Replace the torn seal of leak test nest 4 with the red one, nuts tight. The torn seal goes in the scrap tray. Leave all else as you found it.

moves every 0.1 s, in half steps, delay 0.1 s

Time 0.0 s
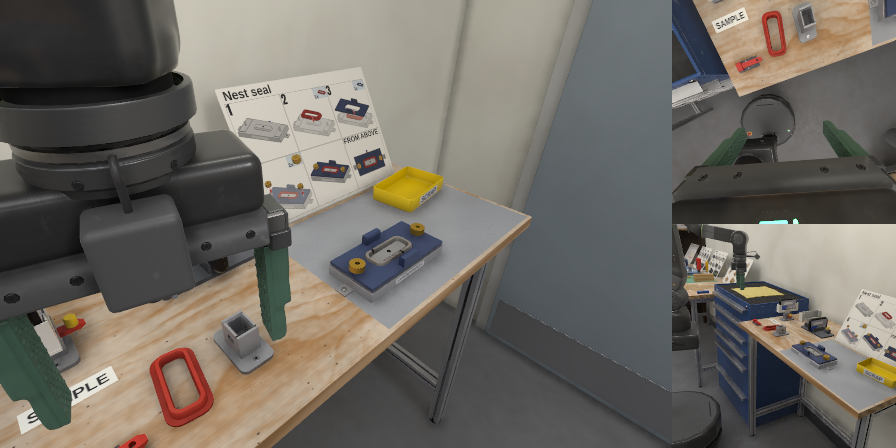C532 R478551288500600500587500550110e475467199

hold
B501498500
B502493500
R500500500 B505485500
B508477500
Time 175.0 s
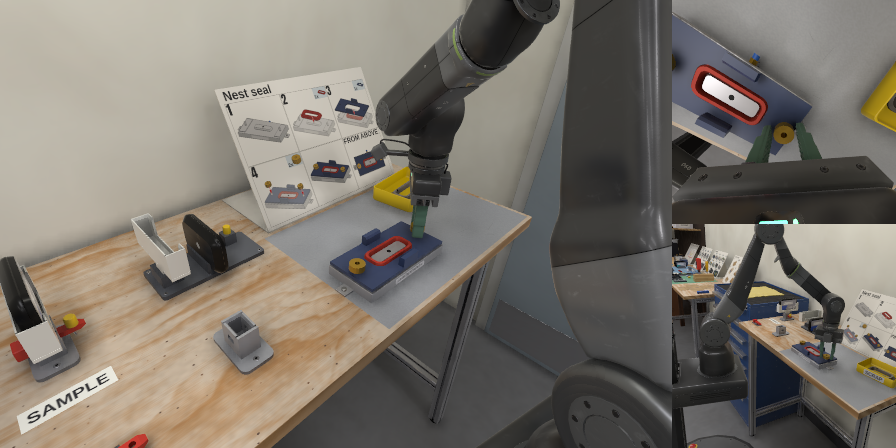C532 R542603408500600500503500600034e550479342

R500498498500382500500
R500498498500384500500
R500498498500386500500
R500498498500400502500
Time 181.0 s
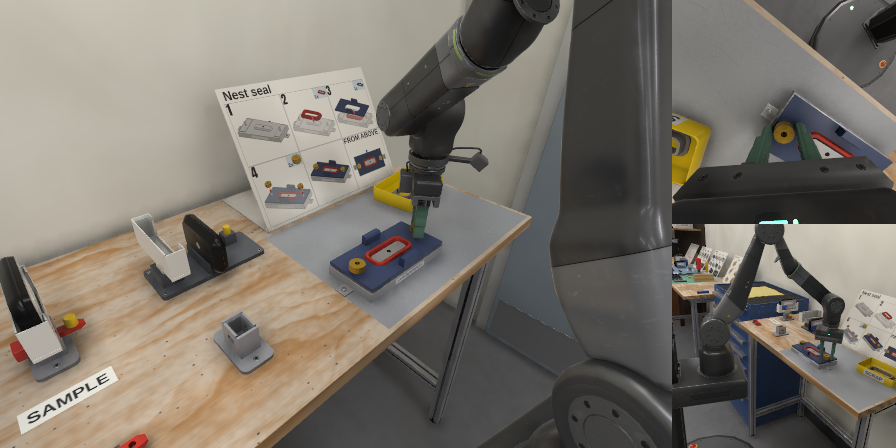C532 R542603408500600500488500401034e550479342

R500500498500384500500
R500498498500382500500
R500498498500382500500
R501498496500382500500
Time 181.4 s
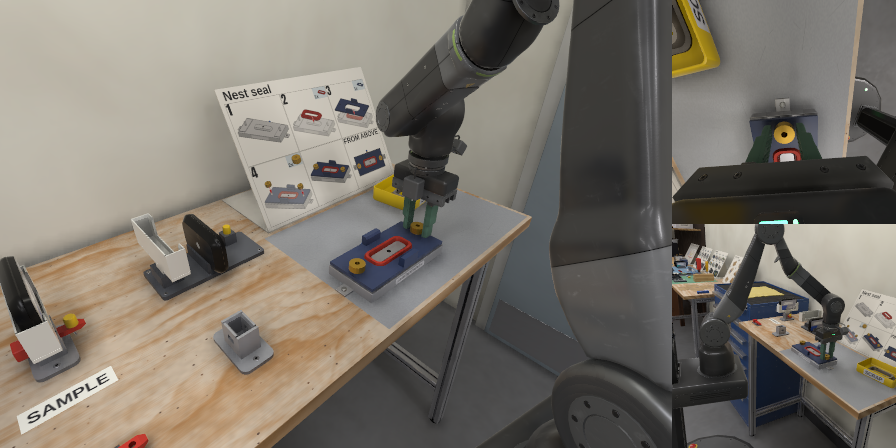C532 R542603408500600500577500436034e550479342

R500498498500382500500
R500498498500384500500
R500500498498384500500
R500500498500382500500
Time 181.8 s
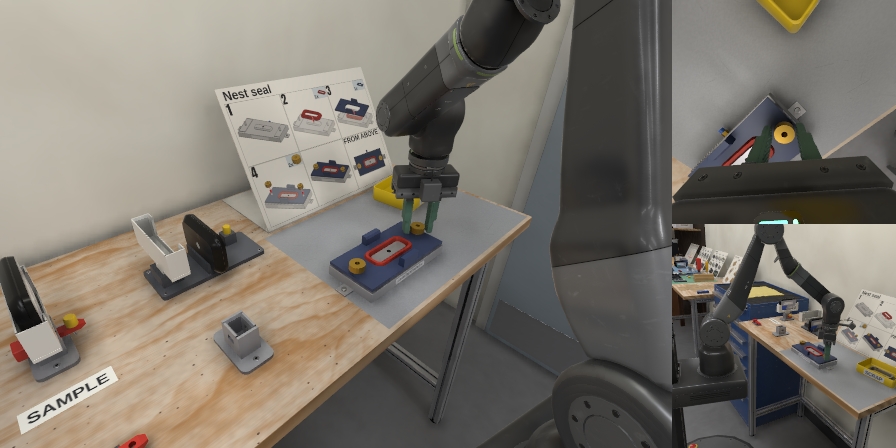C532 R542603408500600500598500520034e550479342

R500498498500382500500
R500498498500382500500
R500498498500382500500
R500498498500384500500
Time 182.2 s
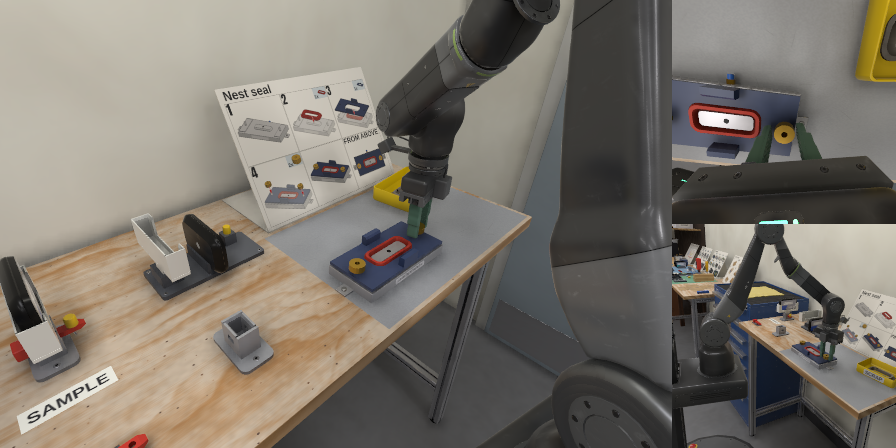C532 R542603407500600500546500589034e550479342

R500498498500384500500
R500500498500382500500
R500500498500382500500
R500498498500382500500
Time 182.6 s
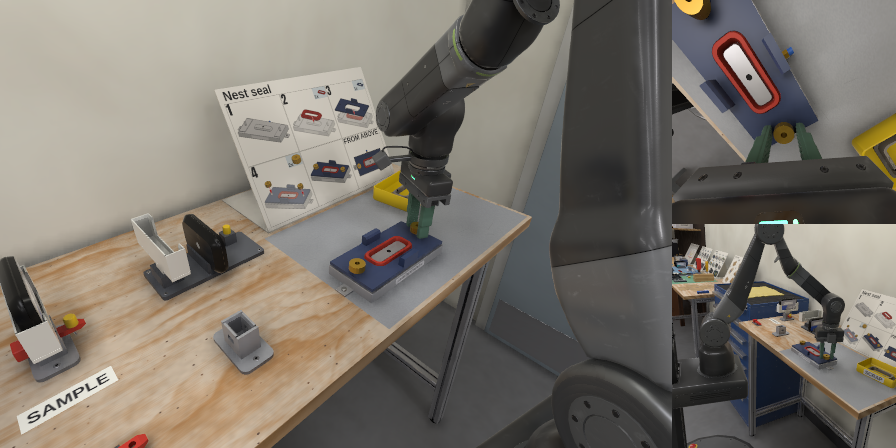C532 R542603407500600500460500592034e550479342

R500498498500392500500
R500498498500408500500
R500498498500436500500
R500498498502470500500
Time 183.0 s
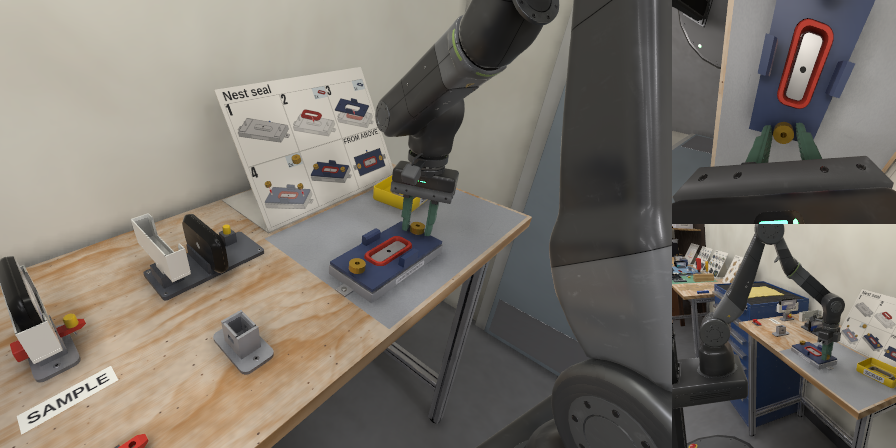C532 R542603407500600500409500542034e550479342

hold
hold
hold
hold
hold
